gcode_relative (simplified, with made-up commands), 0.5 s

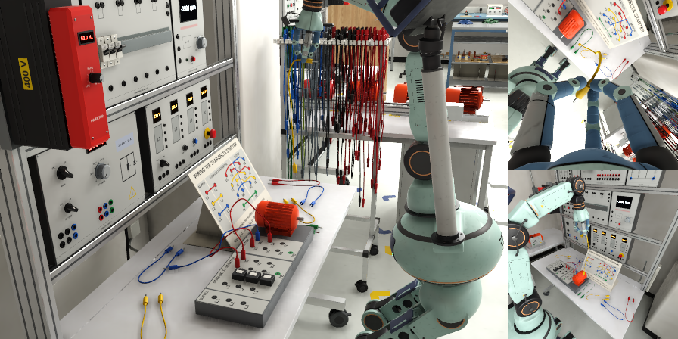R 369 -54 617, 18 -6 -98, 30 -95 11, 4, tips 0 -20 145, 5 0 146, -5 3 147. Base. Camera -65 1580 881, 33 -87 -36, -94 -34 -3

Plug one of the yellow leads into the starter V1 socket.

G91 G1 X55.3 Y120.9 Z-0.3 A1.7 B-6.7 C5.5 S15.1
